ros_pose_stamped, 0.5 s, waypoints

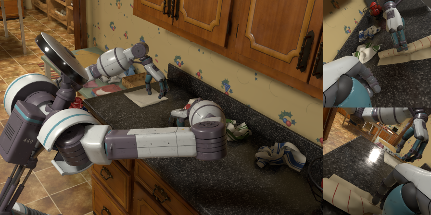R 684 -75 956, 2 17 -99, 12 98 17, 21, tips 21 37 153, 30 78 155, 6 77 154. L 750 192 1037, 0 0 -100, -42 91 0, 45, tips 21 -26 153, 30 -91 155, 6 -91 154. Base. Camera -399 -1274 1957, 56 68 -47, 79 -61 6
right_pose: {position: {x: 0.6840, y: -0.0747, z: 0.9557}, orientation: {x: 0.060, y: 0.994, z: 0.086, w: 0.006}}
right_gripper: {position: 0.0207}
right_thumb: {thumb_x: 0.0214, thumb_y: 0.0368, thumb_z: 0.1531}
right_index: {index_x: 0.0300, index_y: 0.0784, index_z: 0.1547}
right_middle: {middle_x: 0.0060, middle_y: 0.0775, middle_z: 0.1543}
left_pose: {position: {x: 0.7504, y: 0.1922, z: 1.0366}, orientation: {x: 0.216, y: -0.976, z: -0.001, w: 0.002}}
left_gripper: {position: 0.0449}
left_thumb: {thumb_x: 0.0209, thumb_y: -0.0256, thumb_z: 0.1528}
left_index: {index_x: 0.0296, index_y: -0.0907, index_z: 0.1547}
left_middle: {middle_x: 0.0058, middle_y: -0.0910, middle_z: 0.1545}
base: {forward: 0.0000, left: 0.0000, turn_left: 0.000}

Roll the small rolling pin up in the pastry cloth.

right_pose: {position: {x: 0.6849, y: -0.0633, z: 0.9545}, orientation: {x: 0.060, y: 0.997, z: -0.045, w: -0.004}}
right_gripper: {position: 0.0197}
right_thumb: {thumb_x: 0.0214, thumb_y: 0.0378, thumb_z: 0.1531}
right_index: {index_x: 0.0302, index_y: 0.0788, index_z: 0.1549}
right_middle: {middle_x: 0.0060, middle_y: 0.0773, middle_z: 0.1545}
left_pose: {position: {x: 0.7509, y: 0.1921, z: 1.0364}, orientation: {x: 0.216, y: -0.976, z: -0.001, w: 0.002}}
left_gripper: {position: 0.0451}
left_thumb: {thumb_x: 0.0211, thumb_y: -0.0254, thumb_z: 0.1528}
left_index: {index_x: 0.0295, index_y: -0.0908, index_z: 0.1547}
left_middle: {middle_x: 0.0058, middle_y: -0.0911, middle_z: 0.1544}
